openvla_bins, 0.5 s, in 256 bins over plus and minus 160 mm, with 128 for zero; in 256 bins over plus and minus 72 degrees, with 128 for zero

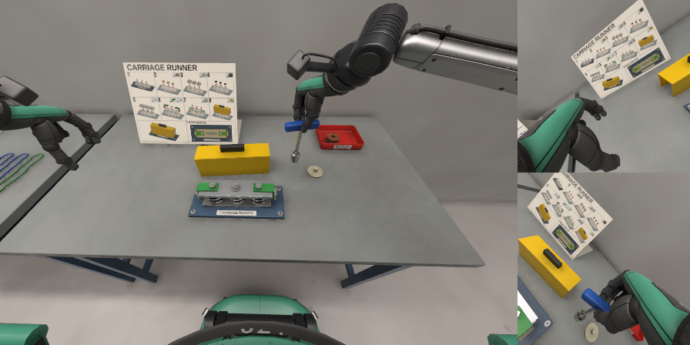R 110 -124 440, -2 64 77, -27 -75 61, 14, tips 16 31 124, 20 61 126, 4 60 125, -13 58 122, -28 56 109. L -408 -50 399, 1 65 76, 14 75 -64, 72, tips 15 -3 124, 24 -90 125, 6 -90 125, -10 -40 66, -22 -39 59. Base. Camera 1287, 0 -65 -76

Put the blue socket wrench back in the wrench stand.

196 138 176 128 138 141 1 127 128 128 128 128 128 128 128 128 128 128 128 128 128 128 128 128 128 128 128 128 191 128 128 128 128 128 128 128 128 128 128 128 128 128 128 128 128 128 128
